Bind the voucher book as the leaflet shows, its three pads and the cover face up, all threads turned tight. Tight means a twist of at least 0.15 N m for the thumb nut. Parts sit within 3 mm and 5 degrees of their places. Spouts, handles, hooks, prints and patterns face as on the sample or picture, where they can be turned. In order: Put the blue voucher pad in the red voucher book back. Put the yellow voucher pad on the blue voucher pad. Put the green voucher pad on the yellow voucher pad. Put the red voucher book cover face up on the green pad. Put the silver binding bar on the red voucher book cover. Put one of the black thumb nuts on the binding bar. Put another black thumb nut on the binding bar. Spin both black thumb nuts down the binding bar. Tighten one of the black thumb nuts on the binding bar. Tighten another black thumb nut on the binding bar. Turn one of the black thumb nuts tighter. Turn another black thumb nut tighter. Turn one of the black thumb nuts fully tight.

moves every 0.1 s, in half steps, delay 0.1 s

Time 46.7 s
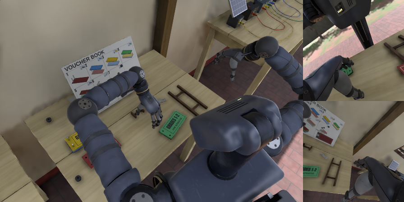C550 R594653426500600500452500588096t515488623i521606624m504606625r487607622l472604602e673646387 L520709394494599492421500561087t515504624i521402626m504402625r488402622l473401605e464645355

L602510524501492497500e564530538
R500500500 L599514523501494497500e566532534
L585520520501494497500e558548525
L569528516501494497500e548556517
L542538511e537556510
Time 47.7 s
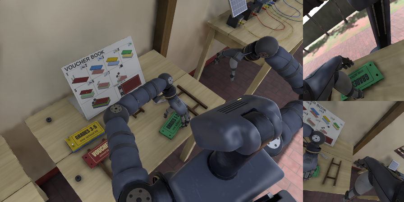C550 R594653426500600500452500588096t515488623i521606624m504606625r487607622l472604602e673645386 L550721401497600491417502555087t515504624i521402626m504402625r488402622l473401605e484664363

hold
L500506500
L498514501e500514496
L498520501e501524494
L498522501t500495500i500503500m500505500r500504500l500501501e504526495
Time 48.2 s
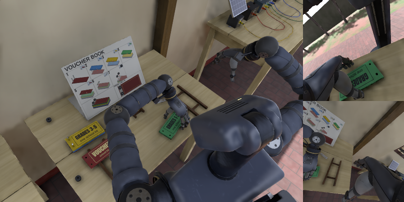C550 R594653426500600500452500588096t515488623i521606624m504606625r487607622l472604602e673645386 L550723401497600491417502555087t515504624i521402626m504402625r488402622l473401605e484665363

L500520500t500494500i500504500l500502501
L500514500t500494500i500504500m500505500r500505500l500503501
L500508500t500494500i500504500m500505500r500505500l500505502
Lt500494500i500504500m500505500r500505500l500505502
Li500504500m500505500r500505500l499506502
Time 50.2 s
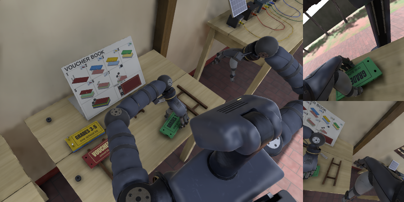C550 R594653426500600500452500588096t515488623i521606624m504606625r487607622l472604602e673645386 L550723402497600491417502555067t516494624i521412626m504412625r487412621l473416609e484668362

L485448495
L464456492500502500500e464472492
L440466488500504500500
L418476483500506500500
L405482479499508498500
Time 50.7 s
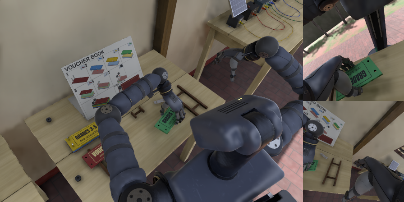C550 R594653426500600500452500588096t515488623i521606624m504606625r487607622l472604602e673645386 L538711399497600492418502557067t516494624i521412626m504412625r487412621l473416609e473661359

L396486477497508499500e430488463
L394488477498508501500e433484461
L394488477500508500500e436488458
L394488477500508500500
L394492477498508501500
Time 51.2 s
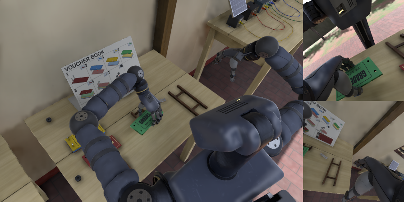C550 R594653426500600500452500588096t515488623i521606624m504606625r487607622l472604602e673646387 L509707393497600492423503563067t516494624i521412626m504412625r487412621l473416609e455659348

L395496478498508501500
L396502477498508501500e458490460
L396506477500506500500
L394508477501506502500
L394512477499508503500e470480462
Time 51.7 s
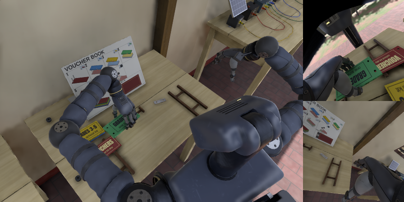C550 R594653426500600500452500588096t515488623i521606624m504606625r487607622l472604602e673646387 L480708387496600492427502568067t516494624i521412626m504412625r487412621l473416609e443658337

L395512476498508501500e476474473
L396508477500508500500e479470473
L405510479500508500500e483476477
L416506482500506500500e489478486
L438504487498504501500e495486492
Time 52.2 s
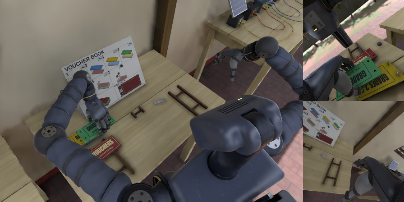C550 R594653426500600500452500588096t515488623i521606624m504606625r487607622l472604602e673645386 L455711381496600492432503573067t516494624i521412626m504412625r487412621l473416609e438652330

L460502492499504503500e499492494
L483504496e500498500
hold
hold
hold
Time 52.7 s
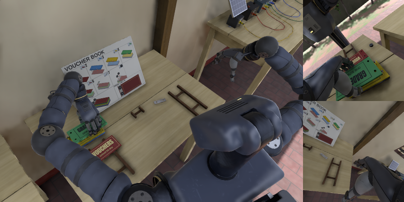C550 R594653426500600500452500588096t515488623i521606624m504606625r487607622l472604602e673645386 L448711380495600492434503575067t516494624i521412626m504412625r487412621l473416609e438650329

L494500494
L486502490501502502500
L483504487
L483506487503502501500t499475497
L489508490500502500500
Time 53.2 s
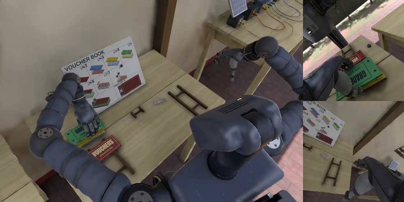C550 R594653426500600500452500588096t515488623i521606624m504606625r487607622l472604602e673645386 L445712378494600492434502575067t516494624i521412626m504412625r487412621l473416609e437650328

L497506495
L500504500500500500500
L501504502
L500504500
L500504500
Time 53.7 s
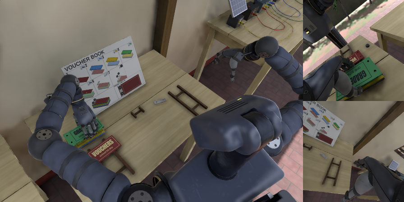C550 R594653426500600500452500588096t515488623i521606624m504606625r487607622l472604602e673645386 L444714377494600493435502576066t515493624i521412626m504412625r487412621l473416609e436651327

L500506500
L500508500
L500508500
L500506500
L500504500
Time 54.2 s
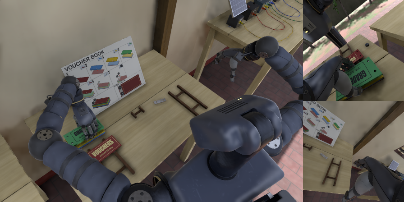C550 R594653426500600500452500588096t515488623i521606624m504606625r487607622l472604602e673645386 L444716377494600493435502576066t515493624i521412626m504412625r487412621l473416609e436652327

L500502500
L502502499
L502502499
L502502499
L500502500
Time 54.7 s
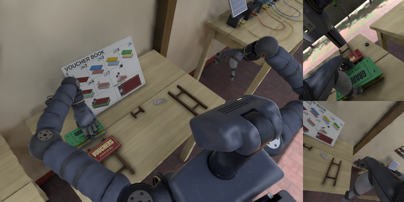C550 R594653426500600500452500588096t515488623i521606624m504606625r487607622l472604602e673645386 L444717377494600493435502576066t516493624i521412626m504412625r487412621l473416609e436653327

L500502500
L500502500
hold
hold
hold
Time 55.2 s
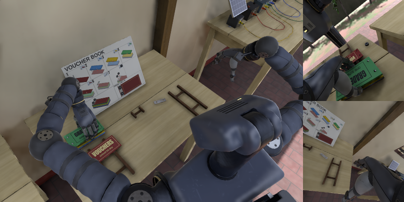C550 R594653426500600500452500588096t515488623i521606624m504606625r487607622l472604602e673645386 L444717377494600493435502576066t516493624i521412626m504412625r487412621l473416609e436653327

L500500500501500502500
L502502499502500503500
L502508499503502505500
L502512499503502508500
L502514499
L502514499t500482499i500510500m500506500r501503500
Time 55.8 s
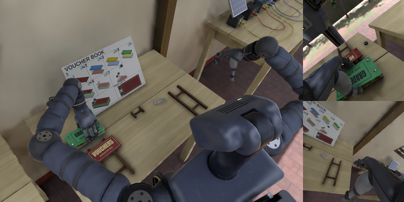C550 R594653426500600500452500588096t515488623i521606624m504606625r487607622l472604602e673645386 L444719377489599495435497576066t515493624i521412626m504412625r487412621l473416609e436653326

L500512500t500494500i500503500m500502500r500501500
Lt500501500i500499500m500499500r500499500l500499500
L500506500t500502500i500498500m500498500r500498500l500497500
Lt500503500i500496500m500496500r500496500l500496500
L500502500t500503500i500496500m500495500r500495500l500496500
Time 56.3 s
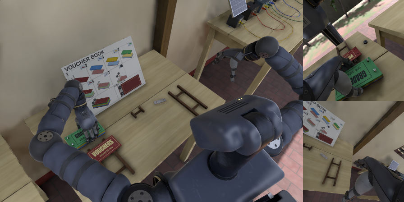C550 R594653426500600500452500588096t515488623i521606624m504606625r487607622l472604602e673645386 L444721377489599494435497576070t516496624i521411626m504411625r488411621l473415609e436654326

Lt500507500i500494500m500494500r500494500l500490497
Lt499505500i500497500m500496500
Li500498500
hold
hold
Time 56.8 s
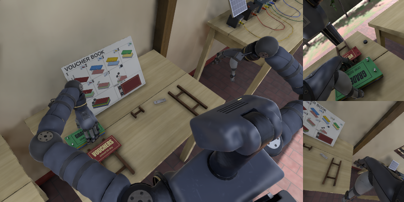C550 R594653426500600500452500588096t515488623i521606624m504606625r487607622l472604602e673645386 L444721377489599495435497576083t515503624i521405626m504404625r488404621l473403606e436654326

L500488500
L500478500
L500472500e498480497
L500474500
L500484500
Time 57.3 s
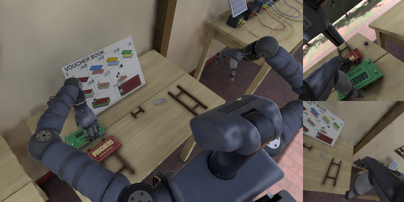C550 R594653426500600500452500588096t515488623i521606624m504606625r487607622l472604602e673645386 L444717377489599495435497576083t515503624i521404626m504404625r488404621l473403606e436652326

hold
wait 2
Lt500501500i499498500m500506499r500501500
Lt500504500i497495500m500527492r500517498l500508503
Lt500507500i496492499m501547471r501545482l503534502
Lt500508499i495493498m502543455r502553457l507555482
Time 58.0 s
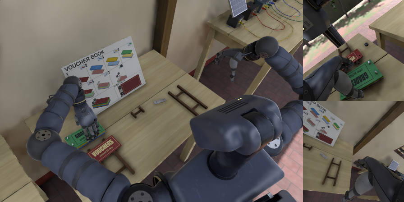C550 R594653426500600500452500588096t515488623i521606624m504606625r487607622l472604602e673645386 L444715377489599495435497576081t515504624i520402626m504413623r488408621l473404607e436651326

Lr502535450l506548457
Lr502513467l504522453
Li500498499m501502493r501501489l500503471
Lm500500495r500500498
L501500497t500497501i500504501m500500496r500499496l500500497
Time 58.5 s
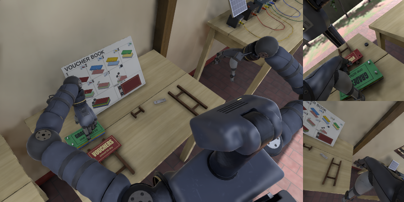C550 R594653426500600500452500588096t515488623i521606624m504606625r487607622l472604602e673645386 L444715377489599495435497576070t515512623i515397625m506456578r490461570l479461562e436651326

L506494494t500489501i500511500
L513488490500498500500i499510500
L528476478500496500500t500488500i500507498
L546468464498494501500t500491496i500508489
L562476452497494499500t500490491i500505493e482486459
